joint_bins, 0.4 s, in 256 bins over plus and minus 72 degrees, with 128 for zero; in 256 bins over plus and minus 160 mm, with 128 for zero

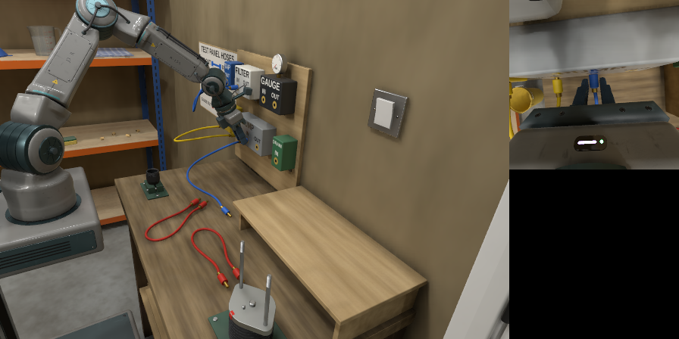R joints -46 40 -52 103 55 32 -32, 660 71 171, 45 -1 -89, -4 -100 -1, 21. Torso joints 516. Camera 128 -888 582, 47 77 -43, 86 -51 5

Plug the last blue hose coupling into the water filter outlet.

126 126 126 129 126 129 129 77 128
